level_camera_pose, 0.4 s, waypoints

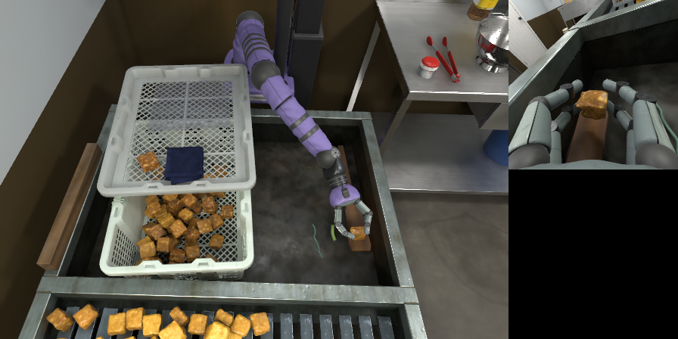R 333 922 430, 32 38 -87, -93 29 -22, 29, tips 18 -23 147, 18 22 146, -18 22 147, -18 -22 146. Camera 1687, 1 81 58, 100 -2 0
R583730358532538413407529478029t500500500i500500500m500500500r500500500

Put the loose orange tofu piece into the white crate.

R581728358532538413407529479029m500495499r500503500
